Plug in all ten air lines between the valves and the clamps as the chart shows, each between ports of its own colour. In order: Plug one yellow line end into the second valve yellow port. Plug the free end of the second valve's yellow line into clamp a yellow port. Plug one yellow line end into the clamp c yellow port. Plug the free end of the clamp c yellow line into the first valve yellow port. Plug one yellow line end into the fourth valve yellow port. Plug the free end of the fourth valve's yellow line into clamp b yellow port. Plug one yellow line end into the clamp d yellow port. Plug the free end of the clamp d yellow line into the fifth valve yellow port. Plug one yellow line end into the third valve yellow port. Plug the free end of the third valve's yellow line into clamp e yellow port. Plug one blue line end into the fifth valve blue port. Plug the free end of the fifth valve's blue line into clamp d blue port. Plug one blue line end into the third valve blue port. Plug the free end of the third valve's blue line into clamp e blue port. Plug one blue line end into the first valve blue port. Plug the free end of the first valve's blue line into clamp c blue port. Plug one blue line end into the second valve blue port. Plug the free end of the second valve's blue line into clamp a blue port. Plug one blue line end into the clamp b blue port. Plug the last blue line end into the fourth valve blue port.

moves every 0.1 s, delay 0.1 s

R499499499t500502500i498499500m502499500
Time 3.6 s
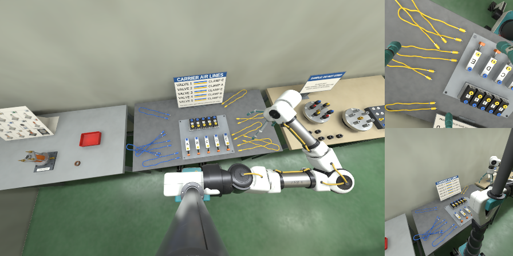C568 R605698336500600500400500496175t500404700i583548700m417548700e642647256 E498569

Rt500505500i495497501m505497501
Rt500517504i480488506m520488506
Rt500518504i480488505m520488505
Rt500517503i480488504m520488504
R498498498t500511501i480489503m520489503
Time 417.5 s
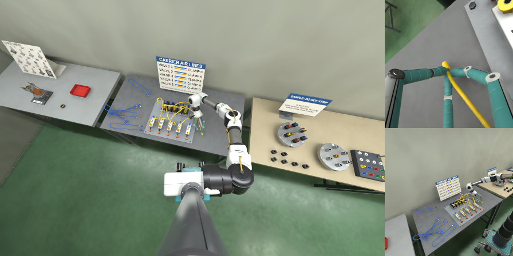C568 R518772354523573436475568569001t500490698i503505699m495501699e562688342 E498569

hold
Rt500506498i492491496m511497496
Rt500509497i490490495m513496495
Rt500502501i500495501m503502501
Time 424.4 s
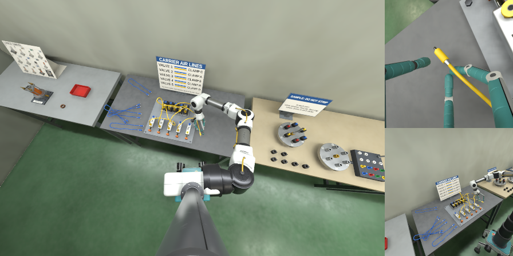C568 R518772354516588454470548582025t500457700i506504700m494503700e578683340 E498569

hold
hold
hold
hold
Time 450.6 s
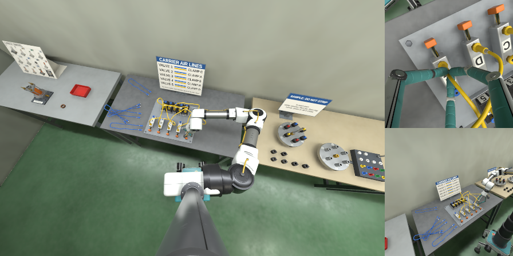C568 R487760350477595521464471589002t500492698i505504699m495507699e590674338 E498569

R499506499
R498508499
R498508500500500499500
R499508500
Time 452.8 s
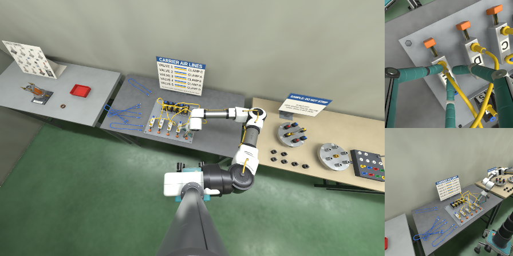C568 R487759349478595521464472589020t500480699i512508698m490509698e590674338 E498569

Rt500491501
Rt500492500m498500500
Rt500492500
Rt500492500
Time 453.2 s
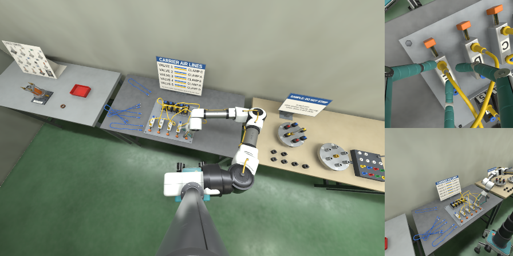C568 R487759349478595521464472589036t500467700i517510700m483510700e590674338 E498569

Rt500492500
Rt500492500
Rt500493500
R499491499
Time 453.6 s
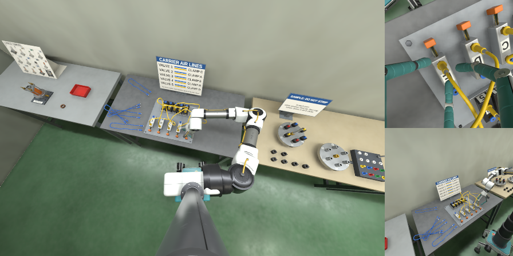C568 R487759349478595521464472589042t500457700i517510700m483510700e590674338 E498569

R499480499
R499468499
R499462499
R499456499
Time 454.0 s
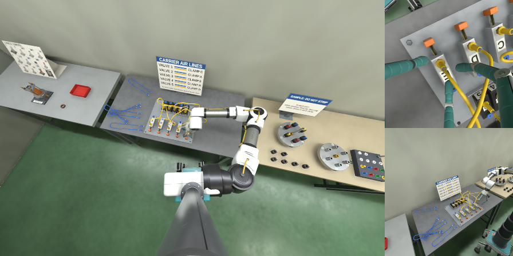C568 R487752349478595521464472589045t500453700i517510700m483510700e591669339 E498569

R499451499e504470503
R498445499e503468503
R498442499
R498441499
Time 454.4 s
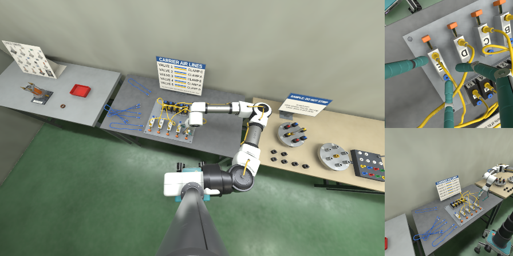C568 R487734349478595521464471589045t500453700i517510700m483510700e591658340 E498569

R499443499
R499451499
R499460499
R499474499
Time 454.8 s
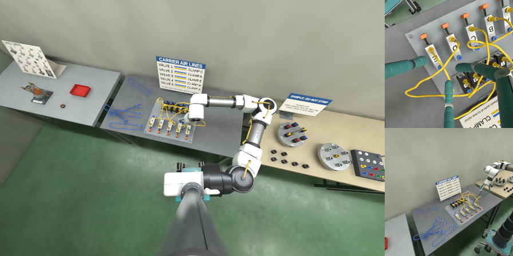C568 R487718350478595521464471589045t500453700i517510700m483510700e591651340 E498569

hold
hold
hold
hold
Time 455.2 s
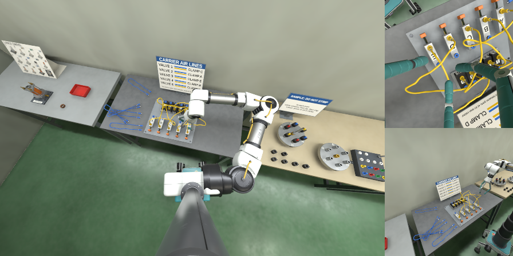C568 R487711350478595521464472589045t500453700i517510700m483510700e591648340 E498569

hold
hold
R498500499
hold
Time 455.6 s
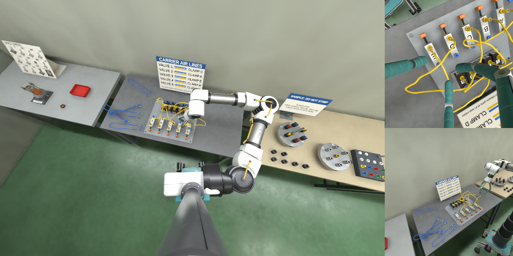C568 R487711350478595521464472589045t500453700i517510700m483510700e591648340 E498569

hold
hold
hold
R498499497
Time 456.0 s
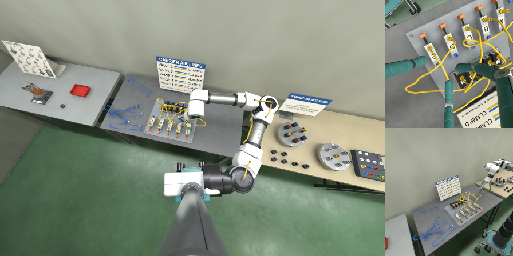C568 R487711350478595521464472589045t500453700i517510700m483510700e591648340 E498569

R495500489
R491501479
R486502466
R482503457
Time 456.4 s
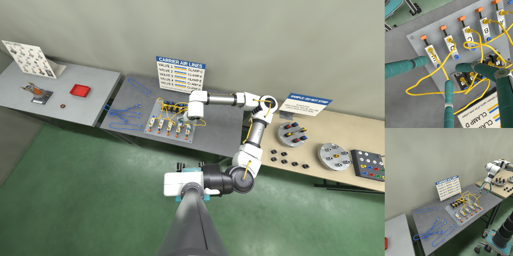C568 R485712346478595521464472589045t500453700i517510700m483510700e587647341 E498569

R479503450
R478503450
R481503456
R486502465
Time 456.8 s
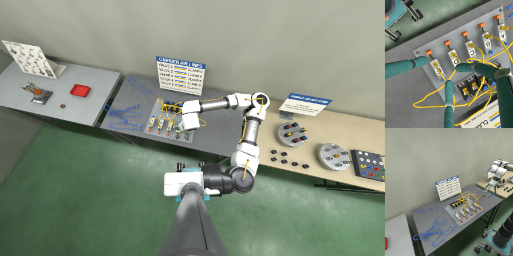C568 R479713330478595522464471589045t500453700i517510700m483510700e575646346 E498569

R492501479e488498504
R496500490e497497501
hold
hold
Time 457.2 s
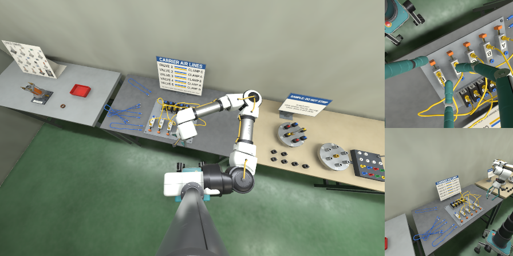C568 R476714323478595521464471589045t500453700i517510700m483510700e571646348 E498569

hold
hold
B503503502
B507508506
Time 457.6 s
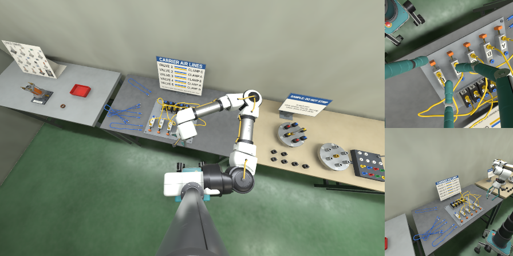C568 R476714323478595521464472589045t500453700i517510700m483510700e571646348 E498569

B513513509
B518519513
B523525517
R496500499 B528530521
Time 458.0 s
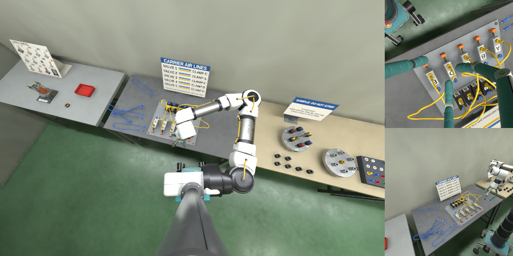C568 R474714323477595521464472589045t500453700i517510700m483510700e569646347 E498569

B533534524
B536538528
B539542530
B543546532
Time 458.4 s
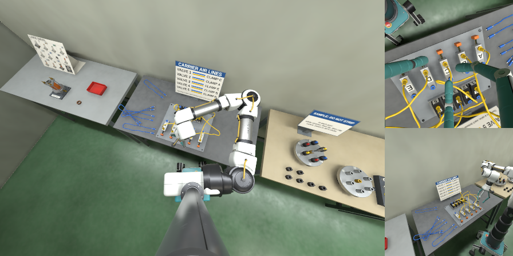C568 R474714323478595521464472589045t500453700i517510700m483510700e570645345 E498569

B545549534
B547551537
B548553538
B550554538
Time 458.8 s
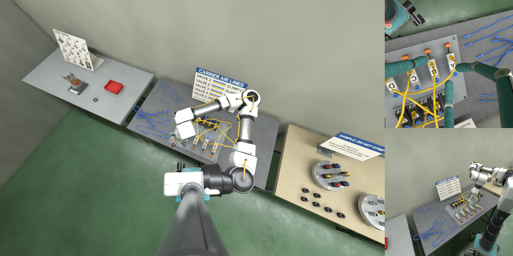C568 R475714323478595521464472589045t500453700i517510700m483510700e568645348 E498569

B550554538
B550554538
B549553538
B548552537
